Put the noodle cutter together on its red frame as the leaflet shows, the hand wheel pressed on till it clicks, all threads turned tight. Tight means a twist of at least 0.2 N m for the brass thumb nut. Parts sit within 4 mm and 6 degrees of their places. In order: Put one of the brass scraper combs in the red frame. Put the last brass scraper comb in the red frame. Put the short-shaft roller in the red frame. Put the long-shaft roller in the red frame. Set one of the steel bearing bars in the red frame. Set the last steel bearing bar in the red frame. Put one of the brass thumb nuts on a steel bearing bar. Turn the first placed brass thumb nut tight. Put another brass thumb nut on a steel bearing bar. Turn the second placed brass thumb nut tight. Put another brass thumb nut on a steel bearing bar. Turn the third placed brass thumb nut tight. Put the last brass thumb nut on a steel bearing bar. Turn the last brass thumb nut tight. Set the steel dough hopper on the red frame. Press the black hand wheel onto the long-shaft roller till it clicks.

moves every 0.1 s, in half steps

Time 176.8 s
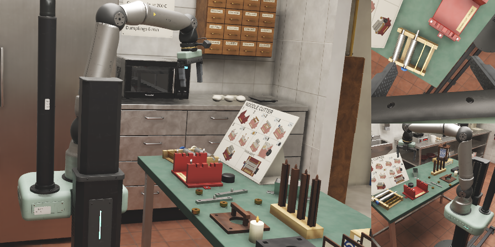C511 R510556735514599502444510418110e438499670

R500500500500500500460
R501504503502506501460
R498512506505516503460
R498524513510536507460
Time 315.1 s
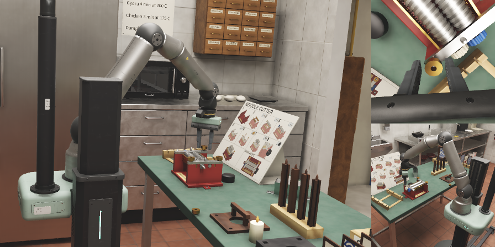C511 R527619732500600501405500531035e470512681

R500500500500388500500
R500502500500388500500
R500500500500396500500e519506476
R500500500500436500500
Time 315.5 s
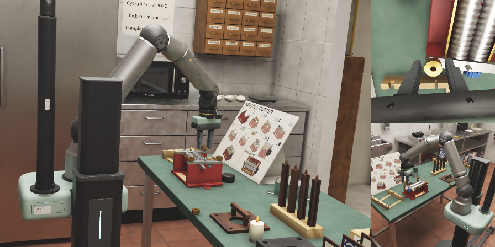C511 R527619732499600500414500449035e474513676

R501500498500480500465
hold
hold
R500500500500500500500
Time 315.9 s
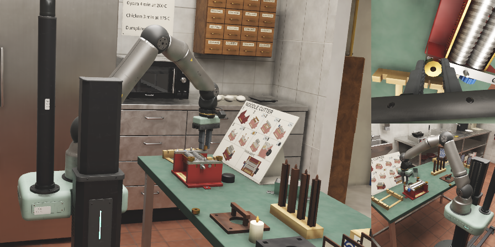C511 R527619732499600500425500434023e475513676

R500500500500508500500
R500500500500548500500
R500500500500590500500
R500500500500608500500
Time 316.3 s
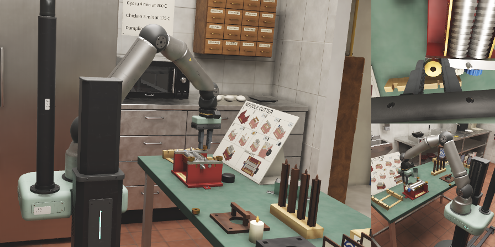C511 R527619732499600500406500465023e473513678

R500500500500612500500
R500500500500614500500
R502500501500612500500e487498518
R502500501500612500500
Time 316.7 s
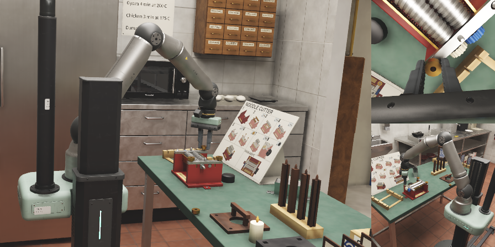C511 R527619732500600501412500548023e469512683

R502500501500612500500
R502500501500612500500
R503500499500612500500
R503500499500612500500
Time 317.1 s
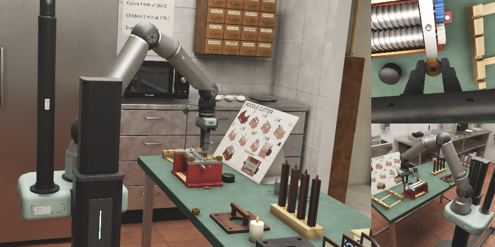C511 R527619732500600501480500598023e465511688

R503500499500612500500e489502516
R503500499500612500500
R503500499500612500500
R503500499500612500500
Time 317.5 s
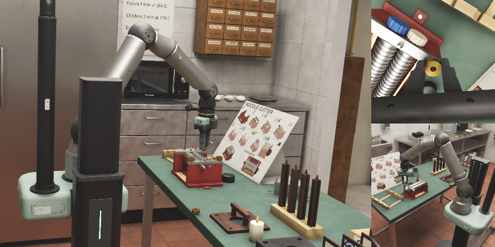C511 R527619732500600500561500579023e462512692

R501500498500612500500
R501500498500612500500
R501500498500612500500e488504521
R501500498500612500500
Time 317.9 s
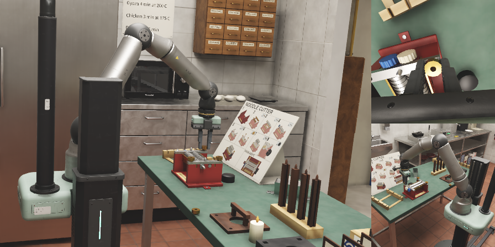C511 R527619732500600500599500515023e458513698

R501500498500612500500
R499500497499612502500
R499500497499604502500
R499500497500564500500
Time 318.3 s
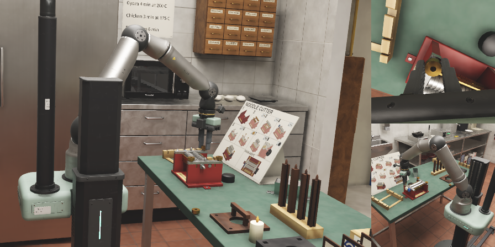C511 R527619732500600500570500429023e455514704

hold
hold
hold
R499500497499452502512e511494484
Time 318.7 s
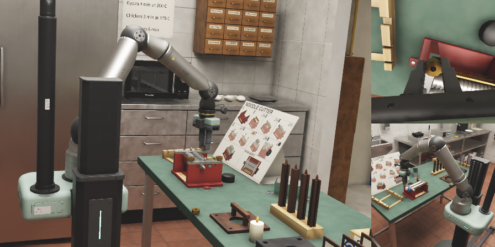C511 R527619732500600500563500422023e454515704

R499500497499402502500
R500500500500386500500
R499500502500384500500
R500500500500386500500
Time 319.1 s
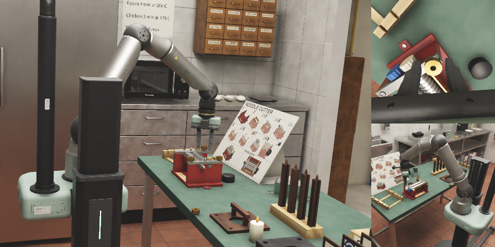C511 R527619732500600499600500492035e458513699

R502500501502386501500
R499500502502386501500e520496470
R500500500500386500500
R500500500500386500500
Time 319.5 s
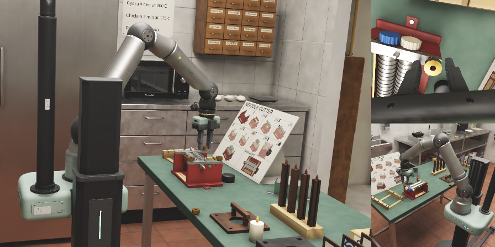C511 R527619732500600500570500572035e462512693

R500500500500386500500
R500500500500386500500
R500500500500386500500
R500500500500386500500e518500474
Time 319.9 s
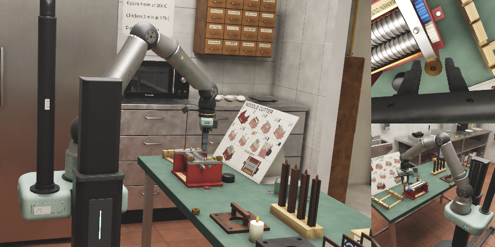C511 R527620732501600500489500599035e465512688

R500500500500386500500
R500500500500386500500
R500500500500388500500
R500500500500386500500
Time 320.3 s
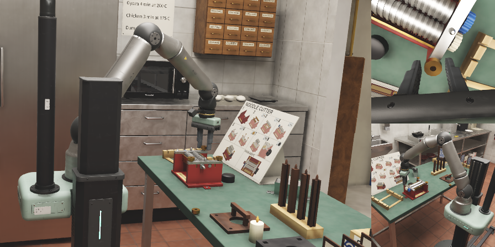C511 R527619732500600500423500563035e468512683

R500500500500394500500
R500500500500436500500
R500500500500478500465
hold
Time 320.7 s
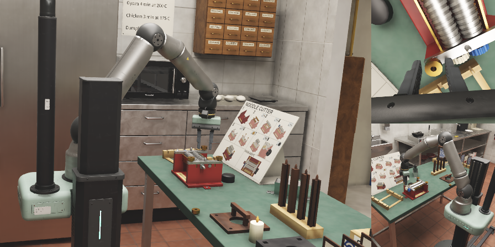C511 R527619732500600501400500506023e470512681

hold
hold
R500500500500510500500e504500498
R500500500500550500500e497500505
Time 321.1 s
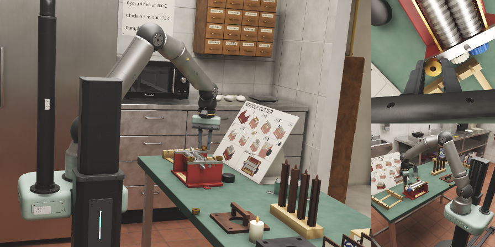C511 R527619732500600501401500515023e470512680

R500500500500592500500
R500500500500610500500
R500500500500614500500
R502500501500616500500
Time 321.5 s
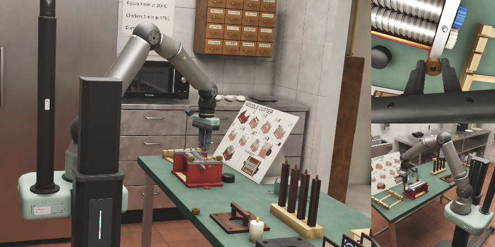C511 R527619732500600500445500584023e467512685

R503500499500616500500
R503500499500614500500e490500518
R501500498500614500500
R501500498500614500500
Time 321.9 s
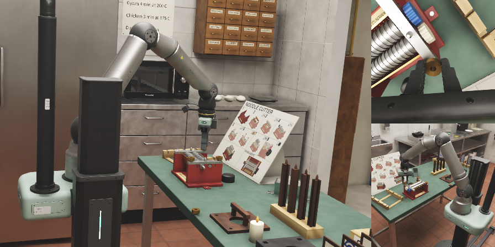C511 R527619732500600500530500595023e464512690

R501500498500614500500
R501500498500614500500
R501500498500616500500
R501500498500614500500e489504519
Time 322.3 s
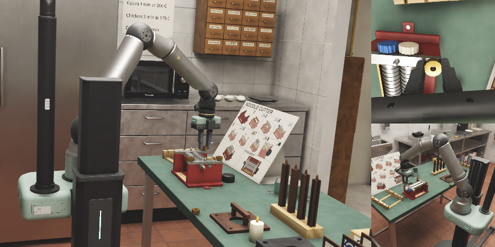C511 R527620732500600500593500537023e460512695

R501500498500614500500
R501500498500614500500
R501500498500614500500
R501500498500616500500
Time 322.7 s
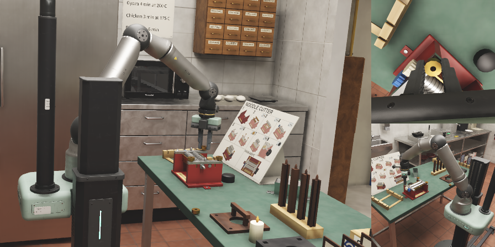C511 R527620732500600500588500452023e457514701

R501500498500606500500
R501500498500564500500
R501500498500522500500
hold
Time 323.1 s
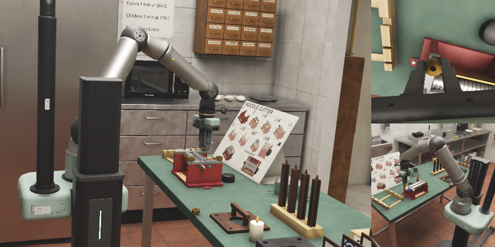C511 R527620732500600500562500422023e455515704

hold
R501500498500450500512e511494481
R501500498500402500500
R500500500500386500500
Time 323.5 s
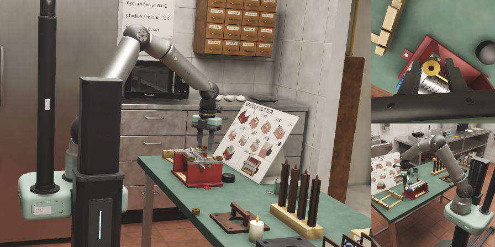C511 R528620732500600500586500449035e457514701

R498500503500384500500
R500500500500386500500
R500500500500386500500
R500500500500386500500e518494471
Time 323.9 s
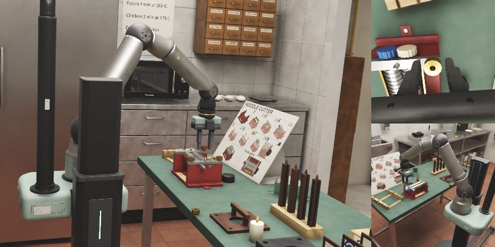C511 R527620732500600500590500545035e460513696

R500500500500388500500
R500500500500386500500
R499500502500386500500
R500500500500386500500
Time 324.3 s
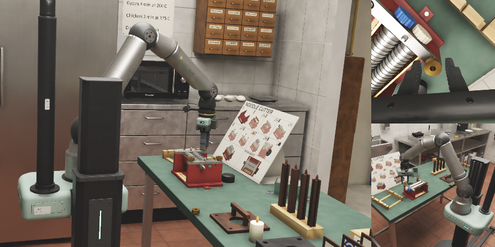C511 R527620732501600500523500597035e463512691

R501500498500386500500
R500500500499386502500
R500500500499386502500e521500473
R500500500500386500500
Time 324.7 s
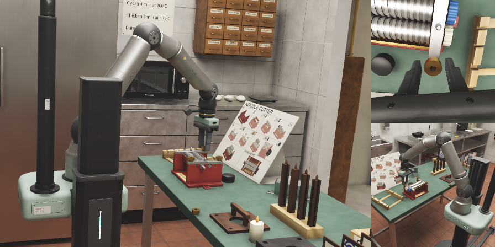C511 R527620732500600500439500580035e467512686

R501500498500388500500
R499500502500386500500
R499500502500394500500
R498500499500434500500
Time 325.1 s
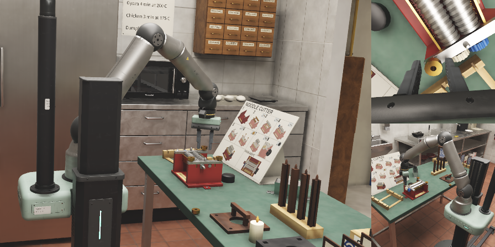C511 R527620732500600500401500512035e470512681

R500500500500478500465
hold
hold
hold
R500500500500508500500
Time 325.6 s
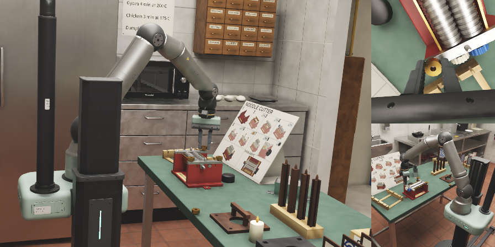C511 R527620732500600500400500508023e470512681

R500500500500550500500
R500500500500594500500
R500500500500610500500e489500516
R500500500500612500500
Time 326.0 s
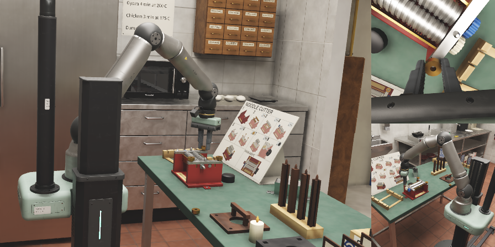C511 R527620732500600500415500553023e468512684

R502500501500614500500
R503500499500614500500
R503500499500614500500
R501500498500614500500
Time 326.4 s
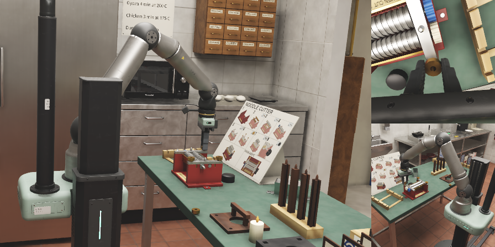C511 R527620732500600500498500600023e465512689

R501500498500614500500
R501500498500614500500e487502518
R501500498500614500500
R501500498500614500500
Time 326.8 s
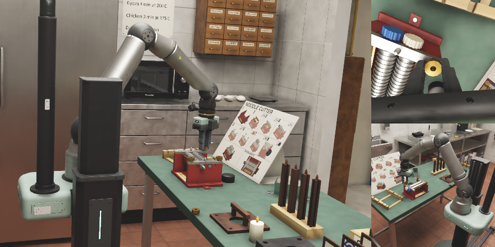C511 R527620732500600500576500566023e461512694

R501500498500614500500
R501500498498614499500
R501500498498614499500e487504523
R501500498500614500500
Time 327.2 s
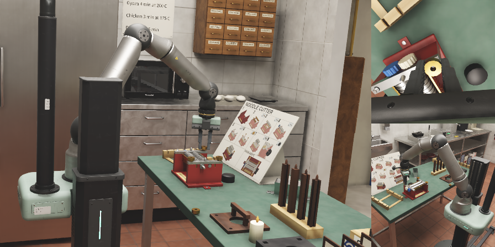C511 R527620732500600500600500494023e458513699

R501500498500614500500
R501500498500606500500
R501500498500566500500
R501500498498522499500
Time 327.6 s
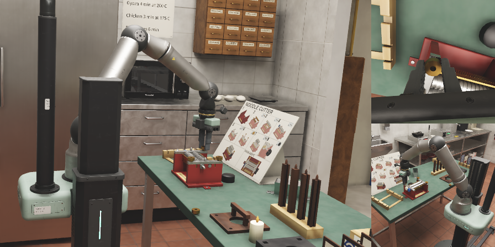C511 R527620732500600500565500424023e455515704

hold
hold
R501500498500452500512
R501500498498402499500
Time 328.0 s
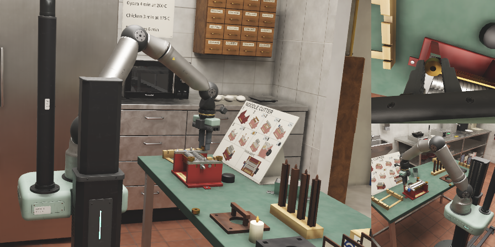C511 R527620732500600500573500431032e455514703

R500500500498386499500e518492471
R499500502500386500500
R500500500500386500500
R500500500500386500500
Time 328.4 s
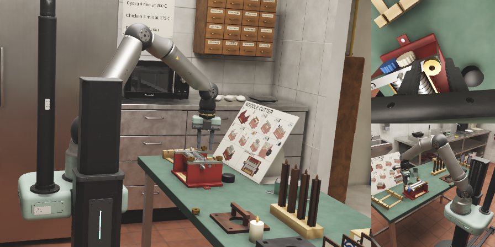C511 R527620732501600500599499513035e459513697

R499500502500386500500
R500500500500386500500
R500500500500386500500
R500500500500386500500e519498472
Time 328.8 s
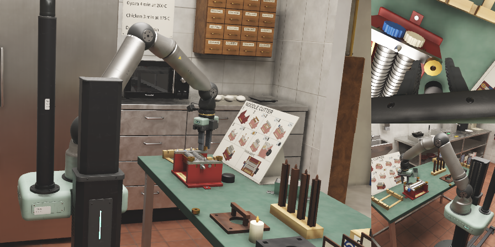C511 R527620732501600500553499584035e462512692

R500500500500386500500
R500500500500386500500
R500500500500386500500
R500500500500386500500
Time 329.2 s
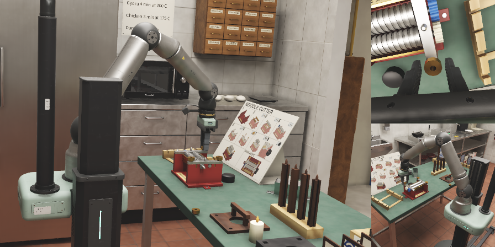C511 R527620732500600501479499598035e466512687

R500500500500386500500
R500500500500386500500e520502475
R500500500500386500500
R500500500500394500500
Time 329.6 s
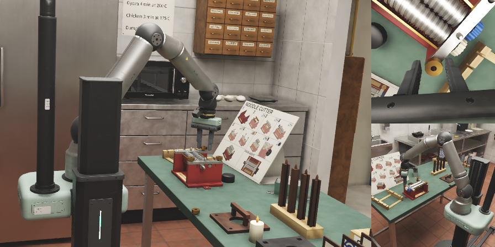C511 R527620732500600501407500536035e470512682

R500500500500436500500
R500500500500478500465
hold
hold
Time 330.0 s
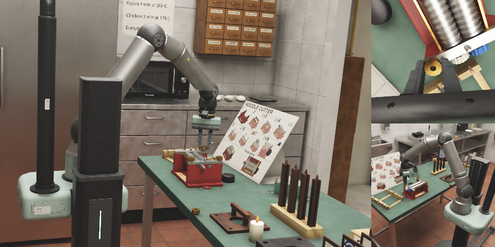C511 R527620732500600501400500507024e471512680

hold
R501500498500510500500
R501500498500550500500
R501500498500592500500
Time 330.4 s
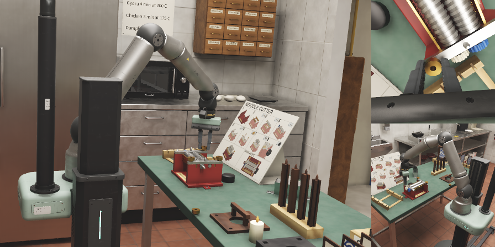C511 R527620732500600501403500524023e470512681

R500500500500610500500
R500502500500614500500e487498518
R501502498500614500500
R501502498500614500500
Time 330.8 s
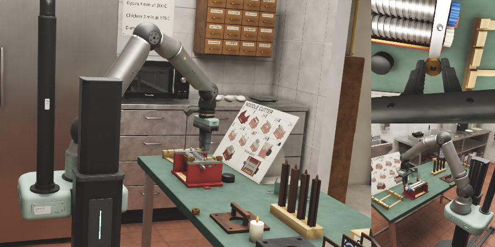C511 R527620732500600501455500589023e467512686

R501500498500614500500
R501500498500614500500
R501500498500614500500
R501500498500616500500e489504519
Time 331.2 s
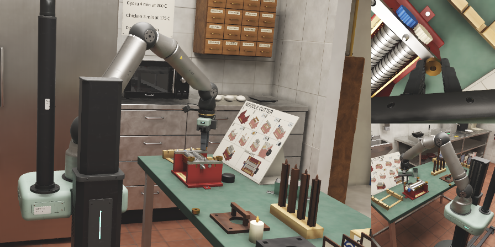C511 R527620732501600500540499591023e463512691

R501500498500614500500
R501500498500614500500
R501500498500614500500
R501500498500614500500
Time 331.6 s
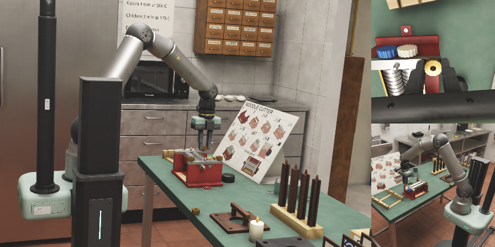C511 R527620732501600500596499527023e459512696

R501500498499614502500
R501500498499614502500e489508524
R501502498500614500500
R501502498500606500500
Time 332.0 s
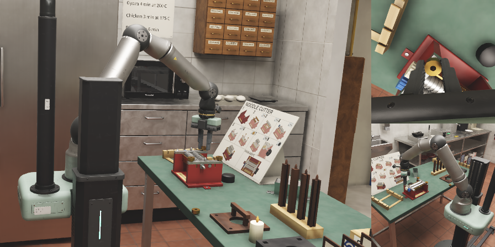C511 R527620732500600500588500452023e456514702

R501500498500566500500
hold
hold
R501500498500500500500
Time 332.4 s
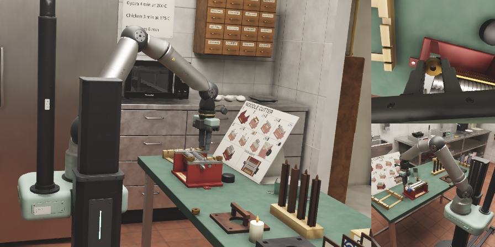C511 R527620732500600500562500422023e455515704

hold
R501500498500490500512
R501500498500450500500
R500500500500408500500
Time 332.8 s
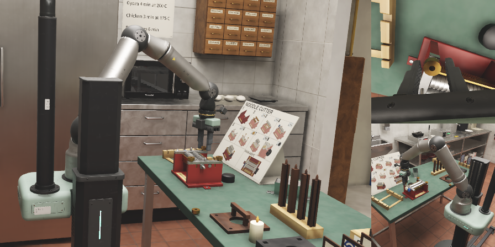C511 R527620732500600500574500432035e455514703

R499500502500388500500
R500500500500384500500e519492469
R500502500500386500500
R500500500500386500500
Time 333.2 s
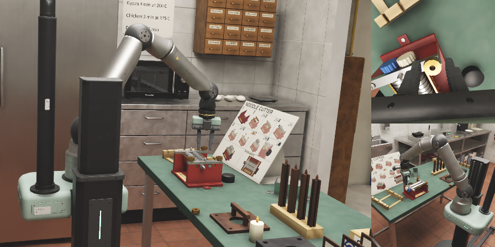C511 R527620732500600500600500502035e459513697

R499500502500386500500
R500500500500386500500
R500500500500386500500e519496472
R500500500500386500500
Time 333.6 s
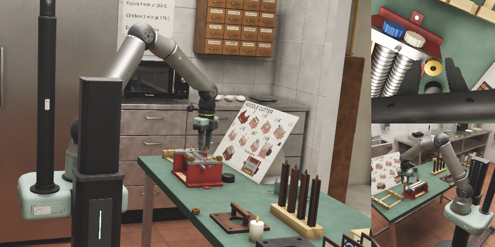C511 R527620732501600500553500585035e463512692

R500500500502388501500
R499500502502386501500
R500500500500386500500
R500500500500386500500
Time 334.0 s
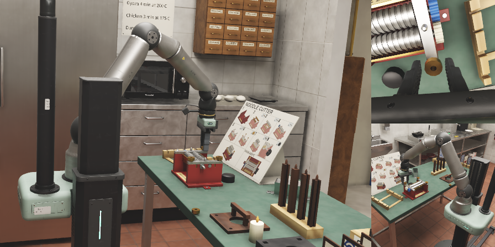C511 R527620732500600501469499595035e466512687

R500500500500386500500
R500500500500386500500e520502475
R500500500500386500500
R501500498500394500500
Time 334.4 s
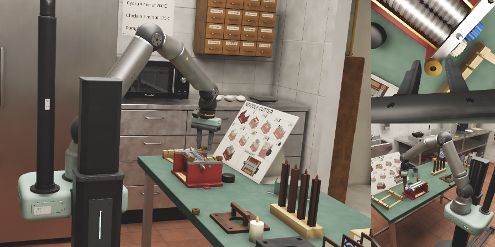C511 R527620732499600501407499536035e470512682

R500500500500436500500
R500500500500480500465
hold
hold
